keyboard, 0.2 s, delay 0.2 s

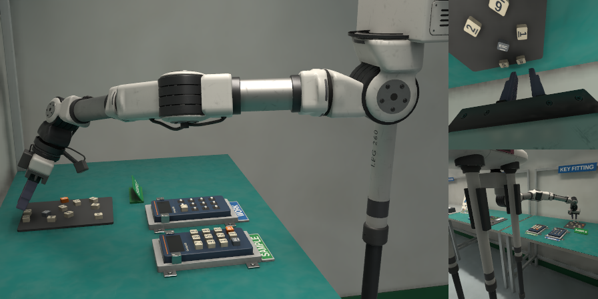R -457 455 1187, -46 88 -12, 25 0 -97, 24. Base. Camera 508, 0 27 96, 100 0 0

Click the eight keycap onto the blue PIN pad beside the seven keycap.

> d1 f11
